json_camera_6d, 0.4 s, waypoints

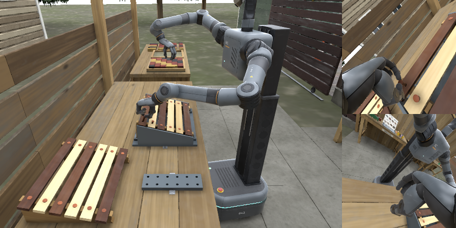R -11 -422 1678, 1 89 46, 87 22 -44, 43, tips 17 17 124, 26 77 125, 6 76 125, -15 77 121. L -143 15 1179, -22 86 46, 90 36 -24, 2, tips 17 -32 108, 25 -56 108, 6 -45 67, -13 -42 60. Base. Camera 702, -1 -88 -47
{"right": {"position": [-0.011, -0.422, 1.678], "rotation": [0.495, -0.407, 0.768, 0.869, 0.218, -0.444], "gripper": 0.043, "thumb": [0.017, 0.017, 0.124], "index": [0.026, 0.077, 0.125], "middle": [0.006, 0.076, 0.125], "ring": [-0.015, 0.077, 0.121]}, "left": {"position": [-0.143, 0.015, 1.179], "rotation": [0.371, -0.360, 0.856, 0.901, 0.362, -0.238], "gripper": 0.002, "thumb": [0.017, -0.032, 0.108], "index": [0.025, -0.056, 0.108], "middle": [0.006, -0.045, 0.067], "ring": [-0.013, -0.042, 0.060]}, "base": [0.000, 0.000, 0.000]}

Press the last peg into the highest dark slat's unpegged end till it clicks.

{"right": {"position": [-0.011, -0.422, 1.678], "rotation": [0.495, -0.407, 0.768, 0.869, 0.218, -0.444], "gripper": 0.043, "thumb": [0.017, 0.017, 0.124], "index": [0.026, 0.077, 0.125], "middle": [0.006, 0.076, 0.124], "ring": [-0.015, 0.076, 0.121]}, "left": {"position": [-0.150, 0.030, 1.186], "rotation": [0.370, -0.360, 0.856, 0.901, 0.366, -0.235], "gripper": 0.000, "thumb": [0.018, -0.034, 0.107], "index": [0.025, -0.053, 0.107], "middle": [0.006, -0.045, 0.067], "ring": [-0.013, -0.042, 0.060]}, "base": [0.000, 0.000, 0.000]}
